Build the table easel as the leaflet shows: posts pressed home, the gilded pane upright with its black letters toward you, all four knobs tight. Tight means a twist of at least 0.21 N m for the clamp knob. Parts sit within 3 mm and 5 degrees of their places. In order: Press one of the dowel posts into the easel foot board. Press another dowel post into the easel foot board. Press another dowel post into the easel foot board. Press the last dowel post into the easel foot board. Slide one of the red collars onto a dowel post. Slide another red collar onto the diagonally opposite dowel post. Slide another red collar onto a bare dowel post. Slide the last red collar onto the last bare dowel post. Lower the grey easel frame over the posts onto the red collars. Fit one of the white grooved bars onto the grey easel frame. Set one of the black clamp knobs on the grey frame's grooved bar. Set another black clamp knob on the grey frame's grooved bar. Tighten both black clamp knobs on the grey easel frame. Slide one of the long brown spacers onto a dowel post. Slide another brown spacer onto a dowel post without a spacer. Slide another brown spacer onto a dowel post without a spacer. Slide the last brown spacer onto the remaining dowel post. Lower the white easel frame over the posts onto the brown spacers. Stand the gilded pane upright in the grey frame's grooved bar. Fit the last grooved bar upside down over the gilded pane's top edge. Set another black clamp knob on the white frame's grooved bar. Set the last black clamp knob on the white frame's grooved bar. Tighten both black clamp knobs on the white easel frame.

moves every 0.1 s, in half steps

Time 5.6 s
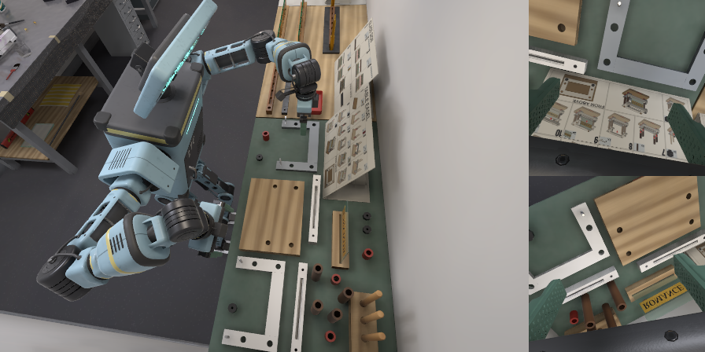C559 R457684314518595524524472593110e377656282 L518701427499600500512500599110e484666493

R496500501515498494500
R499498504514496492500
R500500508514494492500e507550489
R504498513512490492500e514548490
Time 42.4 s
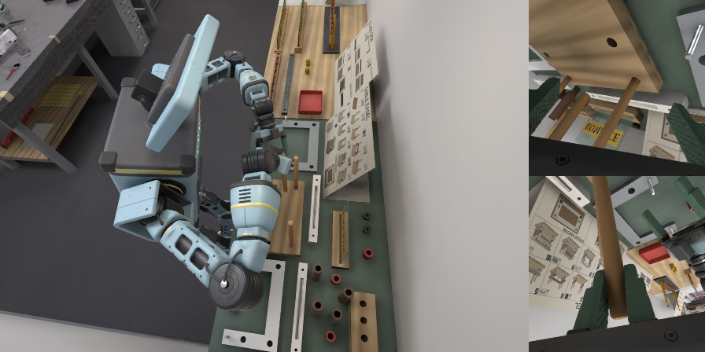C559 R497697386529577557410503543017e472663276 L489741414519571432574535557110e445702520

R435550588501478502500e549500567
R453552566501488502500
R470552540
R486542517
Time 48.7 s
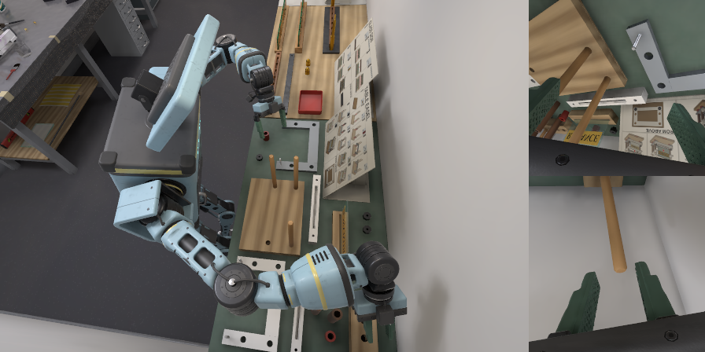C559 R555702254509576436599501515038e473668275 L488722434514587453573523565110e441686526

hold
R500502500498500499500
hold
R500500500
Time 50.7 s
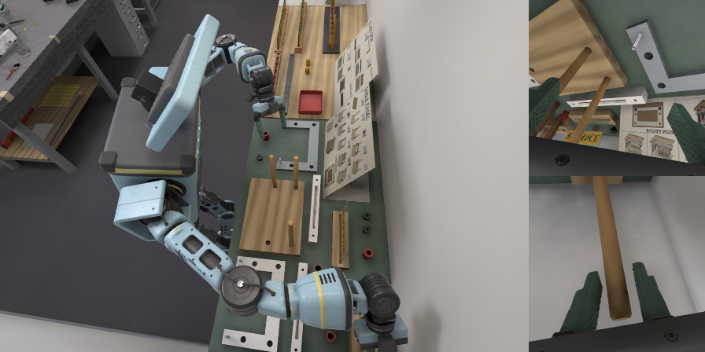C559 R557719241509575435599501515025e474675275 L488722434514587453573523564110e441686526

hold
hold
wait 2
R500494500
R502478499
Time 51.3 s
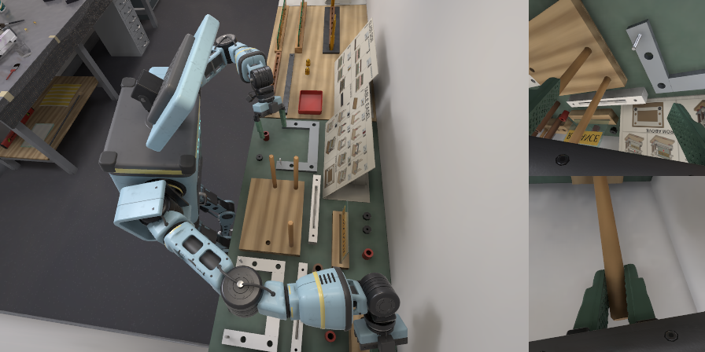C559 R557718241509575435599501515017e474675275 L488722434514587453573523564110e441686526

R502454501
R499428504
R494412516500498500500
R486408544500490500500
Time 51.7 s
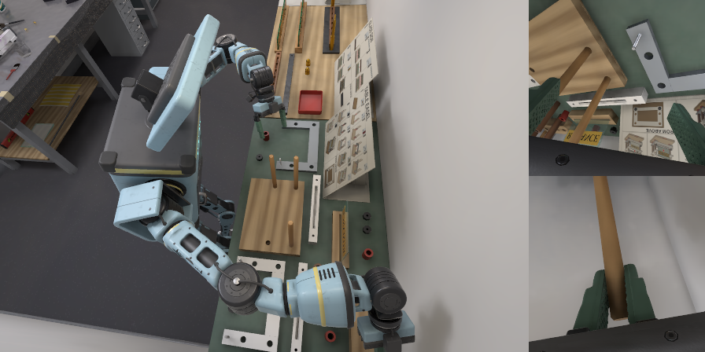C559 R557704242510576435599501516017e473669276 L488722434514587453573523564110e441686526

R478414567500478500500
R474422581500464500500
R474426589501450502500e451470462
R475426597501440502500e452472466
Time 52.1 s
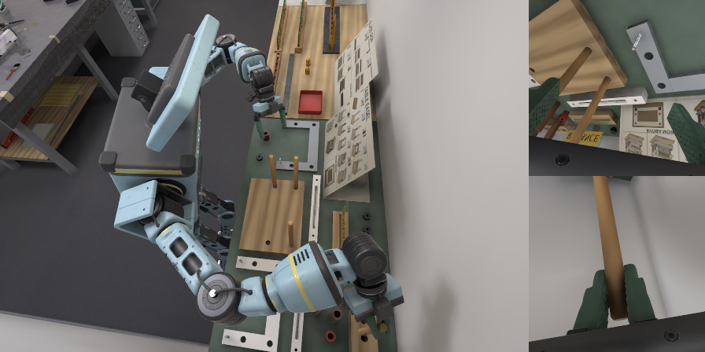C559 R551686259527575440591501541017e464662268 L488722434514587452573523564110e441686526

R474424602500436500500
R473424606500434500500
R472426609501434502500
R471438611501432502500
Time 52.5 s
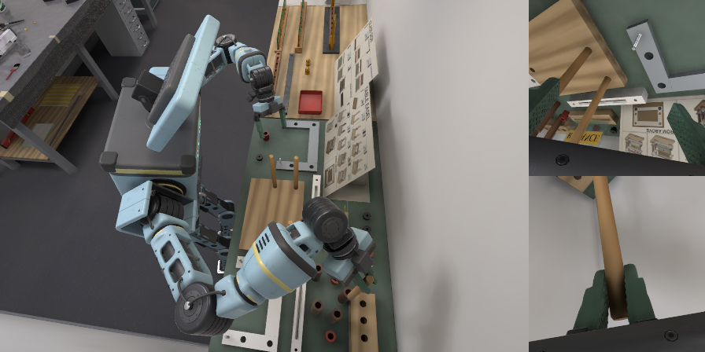C559 R545669281551575458562502579017e457658264 L488722434514587452573523564110e441687526

R468454616500434500500
R465474621500444500500e494490500
R462496624502458499500e502486508
R459522623502476501500
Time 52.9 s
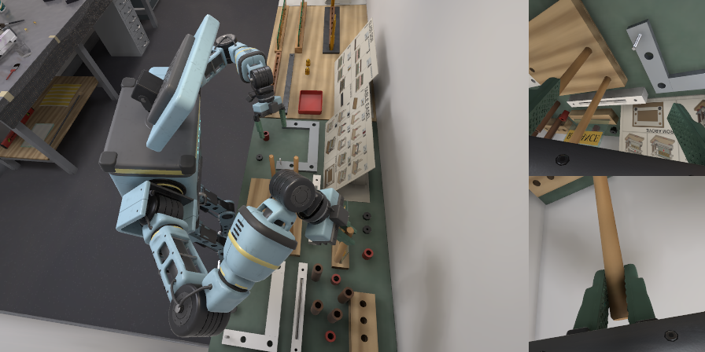C559 R537663307564575482525502597017e455655264 L488722434514587453573523564110e441686526

R460548616501492502500
R462564610
R464574603
R465578598
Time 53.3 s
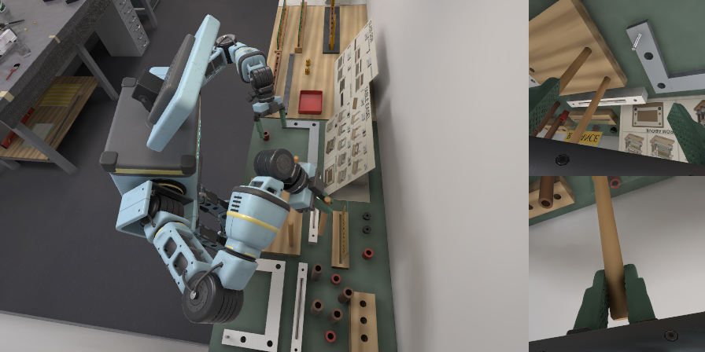C559 R528676331564575484522502598017e463654270 L488722434514587453573523564110e441687526

R465578598e548498548
R466578596e551498560
R467572591e551498564
R471564578
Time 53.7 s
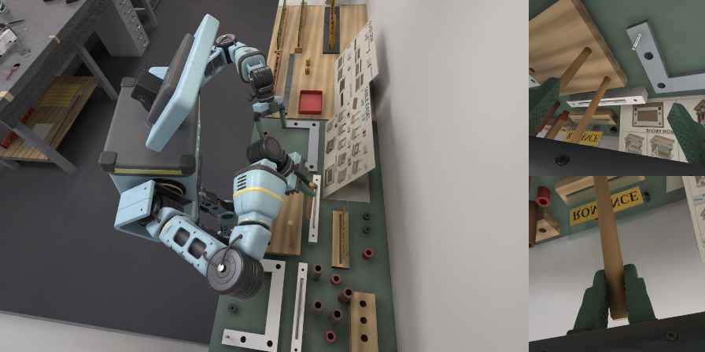C559 R521692352565575485521501598017e474654283 L488722434514587453573523564110e441686526

R477550561
R485532540
R490518524
R497508509
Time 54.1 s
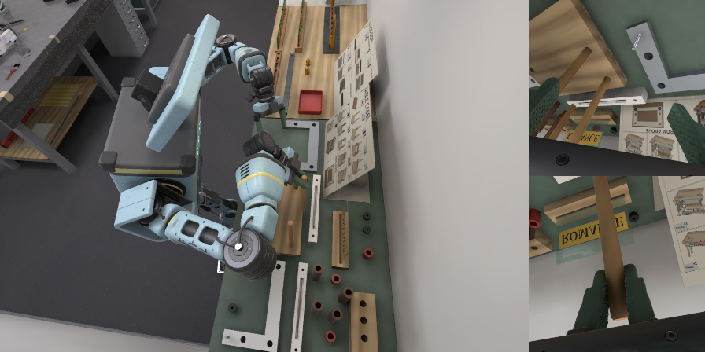C559 R517700361565575486521501598017e480655291 L488722435514587453573523564110e441686526

hold
R500500500
hold
B500500499
B498503490
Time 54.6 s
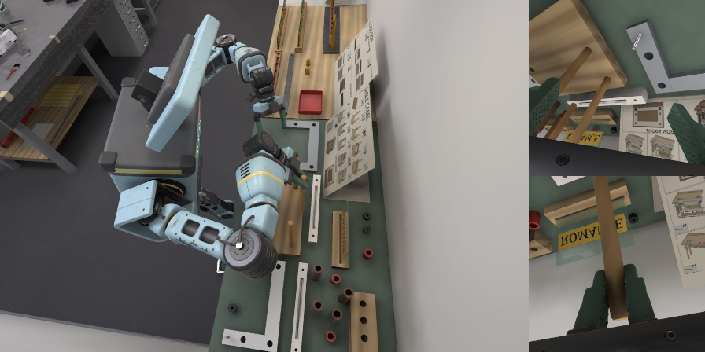C559 R517701362564575486521501598017e480655292 L488722434514587452573523564110e441686526

B494507475
B490511460
B487514447
B486517437
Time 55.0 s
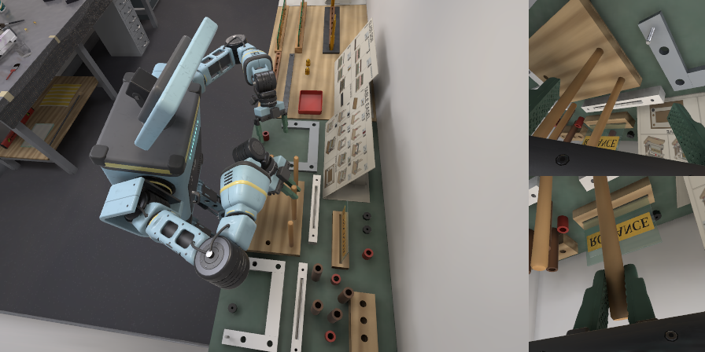C559 R507701351562575477534500594017e465655287 L488722426508587451581523554110e452686524

B485518432
B484518432
B485517436
B487516443
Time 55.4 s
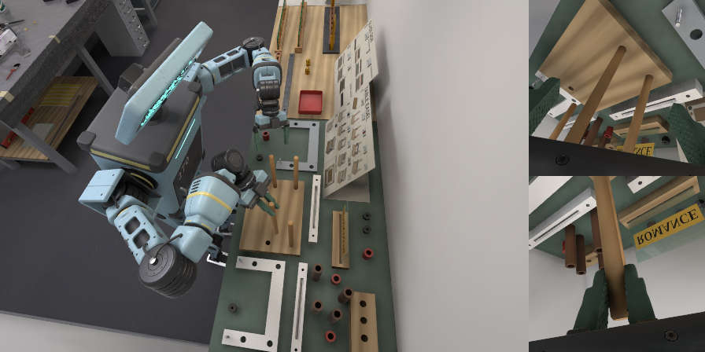C559 R490700337556575465552500585017e435655283 L486722415498587450590523536110e471686517

B490513454
B493508468
B497504485
hold
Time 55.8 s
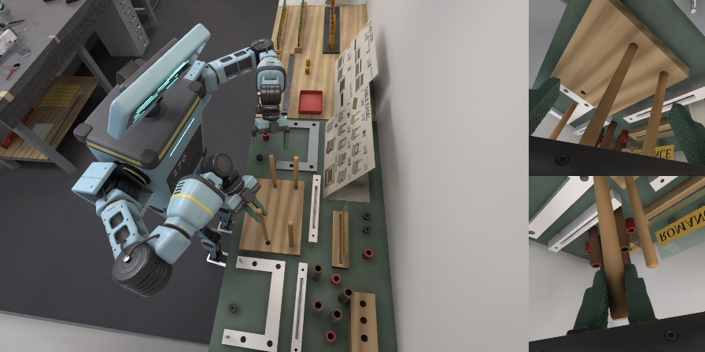C559 R482700333553575461559501581017e420655283 L485722410494587451593523529110e480686513

hold
hold
hold
hold
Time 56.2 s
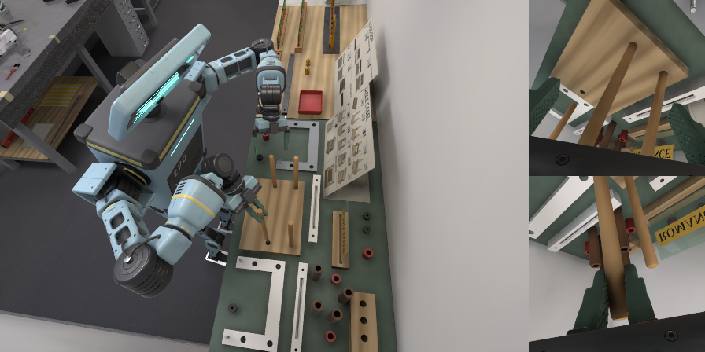C559 R483701333553575461559501581017e421655283 L486722410494587451593523529110e480686513

R500510500
R500524500
R502536499
R500542500
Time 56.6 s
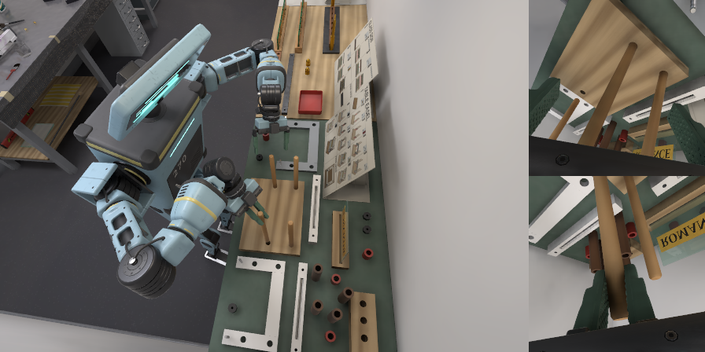C559 R483705333553575461559501581017e421658283 L486722410494587451593523529110e480686513

R500534500
R500522500
R500510500
hold
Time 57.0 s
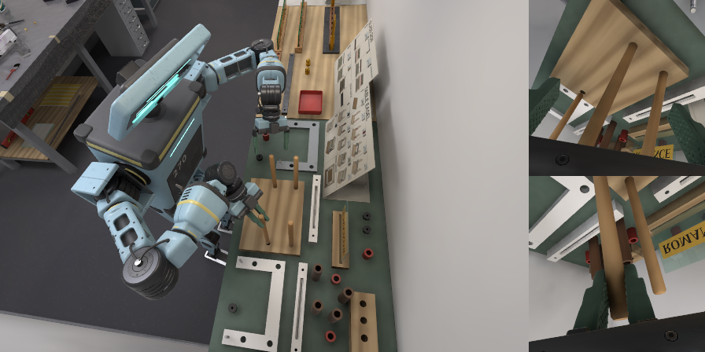C559 R483711333553575461559500581017e422661283 L486722410494587451593523529110e480686513

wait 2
R500502500
R500506500
R500510500
R500510500
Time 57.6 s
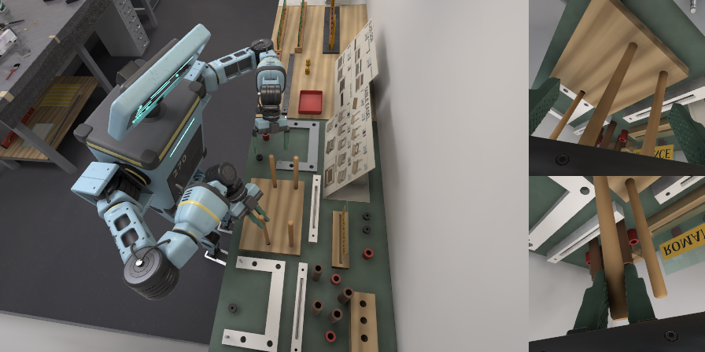C559 R483712333553575461559500581017e423661283 L486722410494587451593523529110e480686513

R500510500
R500510500
R500512500
R500512500
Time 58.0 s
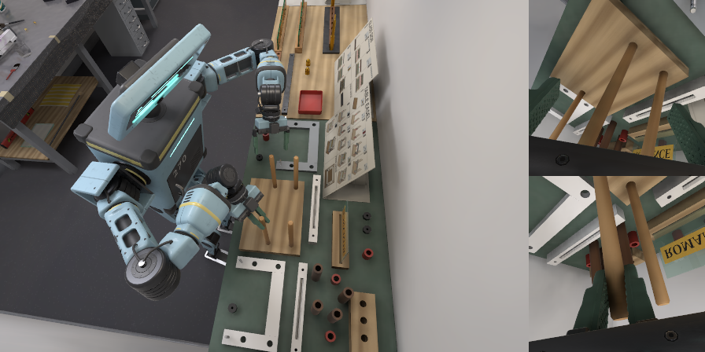C559 R483715333553575461559500581017e423663283 L486722410494587451593523529110e480686513

R500510500
R500510500
R500512500
R500512500
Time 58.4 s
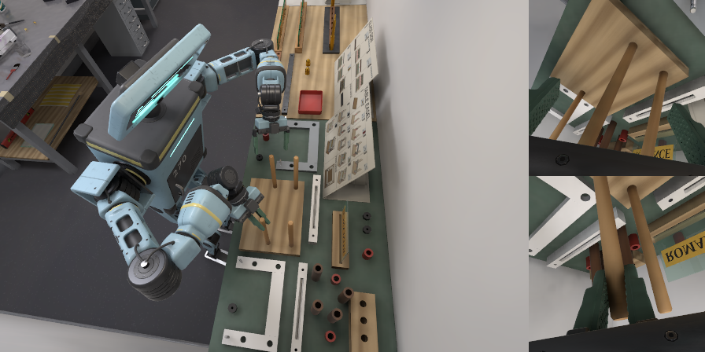C559 R483717333553575461559500581017e423664283 L486722410494587451593523529110e480686513

R500510500
R500510500
R500508500
hold
hold
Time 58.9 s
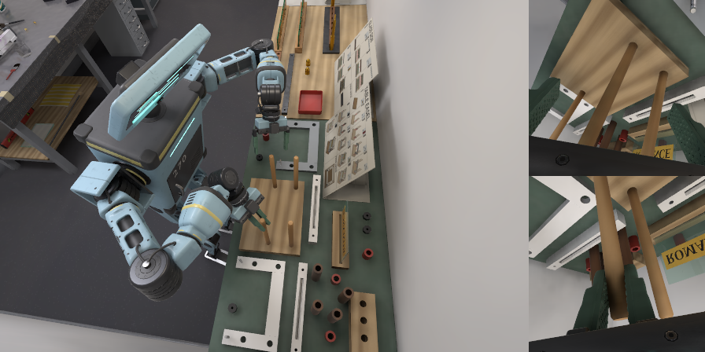C559 R483718333554575461558500581017e424665283 L486722410494587451593523529110e480686513

hold
R500500500
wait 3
R500500500500500500515
hold
hold
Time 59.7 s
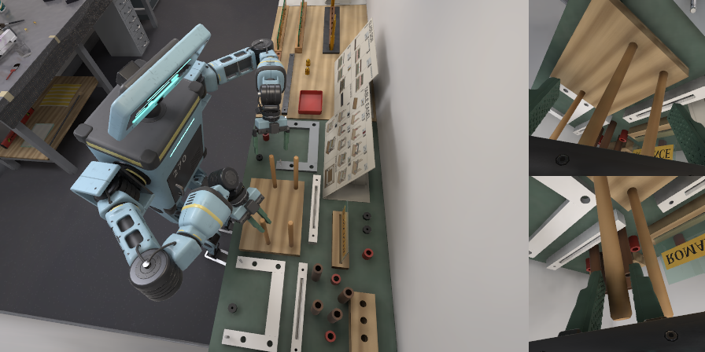C559 R483718333553575461558500581032e424665283 L486722410494587451593523529110e480686513

hold
R497496503
R488484508
R477466515500500500515
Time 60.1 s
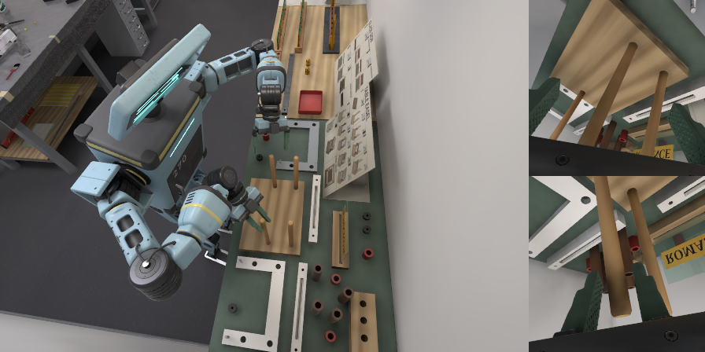C559 R482718333553575461558500581032e424664283 L486722410494587451593523529110e480686513

R468440520
R472420511501504502500
R496404478504512505500
R516398447510522512500e464454492
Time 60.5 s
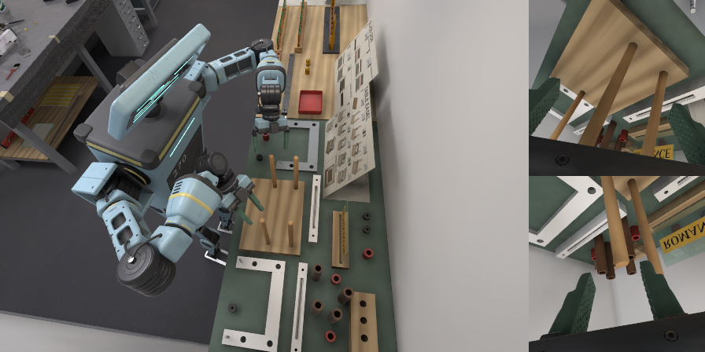C559 R477701334551576460562500579047e421656283 L486722411494587451593523529110e480686513

R520402435518538518500e464432506
R521418437523550520500e474430516
R521442444527556519500e489452518
R519474444532560517500e500476513
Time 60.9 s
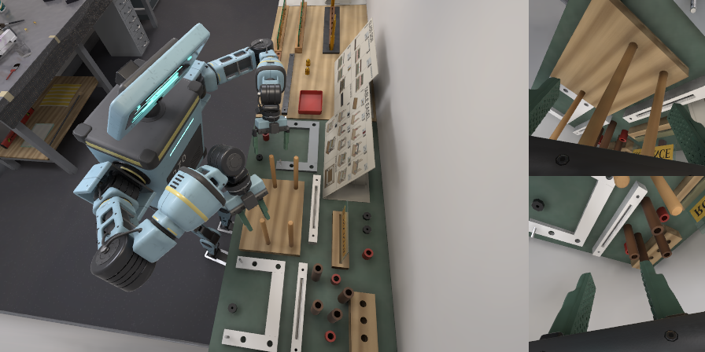C559 R482683320524588460585500553047e415643285 L486722411494587451593523529110e479686513

R521502444534560515500e507500504
R523526443534560511500e510524493
R525552444535560506500e507542481
R528566446536558502500e506548477
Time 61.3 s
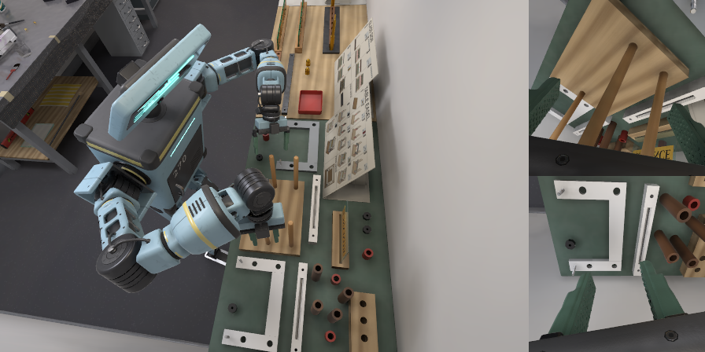C559 R487688308502598480600500509047e417647284 L486722410494587451593523529110e480687513

R531578445537558497500e498552473
R533586442536560494500
R535586444534560490500
R535584444535558485500
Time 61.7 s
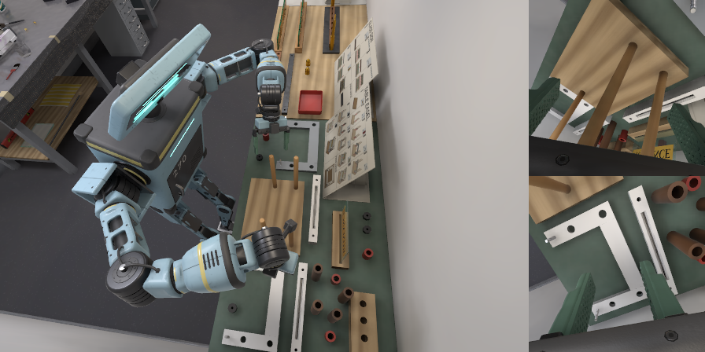C559 R494707296502600508594500465047e416660278 L486722410494587451593523529110e480686513

R537584441532558480500
R540582440529560477500
R542582439527560473500
R544580437524560470500
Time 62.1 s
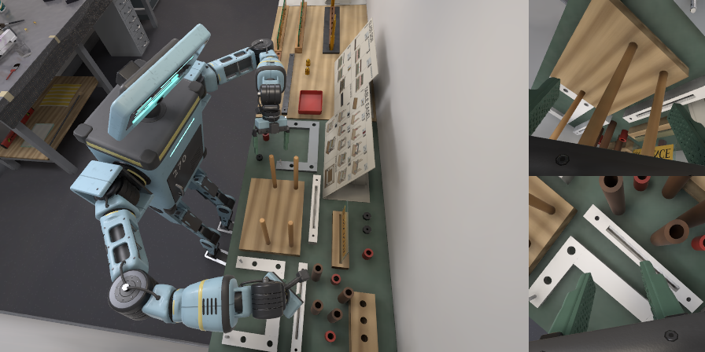C559 R502725283526593525569500428047e410673272 L486722410494587451593523529110e480686513

R543580435521560466500
R543578433517558466500
R542578431512558463500
R541572434508556464500
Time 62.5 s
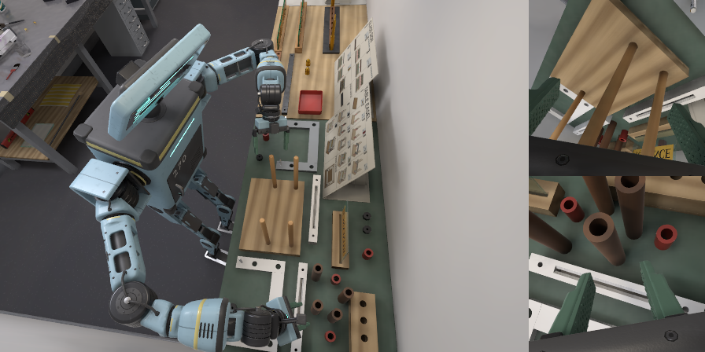C559 R511741271554582520536500407047e404685269 L486722410494587451593523529110e480686513

R535562444505548467500
R529548456501538475500
R519532471499526484500
R510516484498514488500
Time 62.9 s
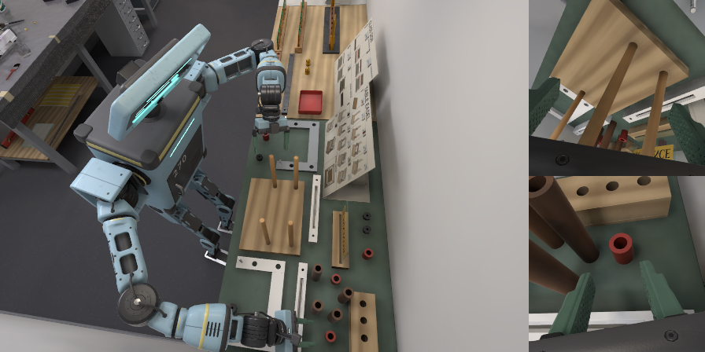C559 R518754259574567501501499400047e404691269 L486722410494587451593523529110e480686513

hold
hold
R502498501500500500500
R502500501
